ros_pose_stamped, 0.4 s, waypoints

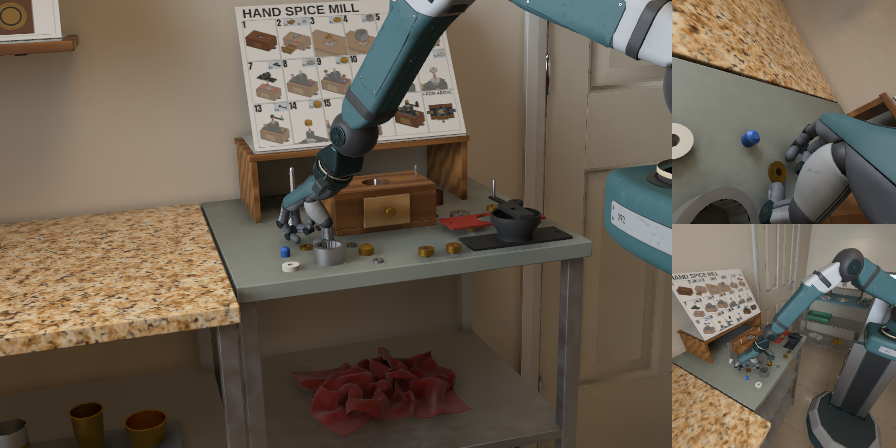R 398 -572 841, -7 -5 -100, 60 -80 0, 18, tips 17 24 106, 17 70 107, 6 43 74. Base. Camera 668 751 1273, -23 -93 -28, -97 25 -5
pose: {position: {x: 0.3976, y: -0.5724, z: 0.8407}, orientation: {x: 0.948, y: 0.314, z: -0.044, w: 0.013}}
gripper: {position: 0.0183}
thumb: {thumb_x: 0.0169, thumb_y: 0.0236, thumb_z: 0.1064}
index: {index_x: 0.0169, index_y: 0.0704, index_z: 0.1073}
middle: {middle_x: 0.0061, middle_y: 0.0435, middle_z: 0.0744}
base: {forward: 0.0000, left: 0.0000, turn_left: 0.000}

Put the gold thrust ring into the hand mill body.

pose: {position: {x: 0.3972, y: -0.5718, z: 0.8380}, orientation: {x: 0.948, y: 0.314, z: -0.042, w: 0.013}}
gripper: {position: 0.0169}
thumb: {thumb_x: 0.0174, thumb_y: 0.0260, thumb_z: 0.1064}
index: {index_x: 0.0172, index_y: 0.0679, index_z: 0.1073}
middle: {middle_x: 0.0061, middle_y: 0.0435, middle_z: 0.0745}
